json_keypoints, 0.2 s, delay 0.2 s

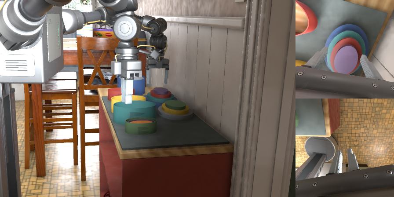R 410 -321 207, 0 0 -100, 40 -92 0, 15. L 560 460 114, -1 1 -100, 99 17 0, 86. Base. Camera 420 -1328 451, 5 97 -23, 100 -5 2
{"right": {"points": [409.9, -320.5, 326.6, 402.8, -304.4, 206.6, 416.8, -336.9, 206.6]}, "left": {"points": [560.6, 458.5, 233.8, 612.0, 468.4, 113.6, 507.9, 450.7, 114.1]}, "base": [0.0, 0.0, 0.000]}

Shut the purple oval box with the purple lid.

{"right": {"points": [409.8, -320.5, 326.5, 402.6, -304.3, 206.5, 416.6, -336.8, 206.5]}, "left": {"points": [579.0, 422.1, 230.1, 630.6, 431.6, 110.0, 526.5, 414.0, 110.3]}}
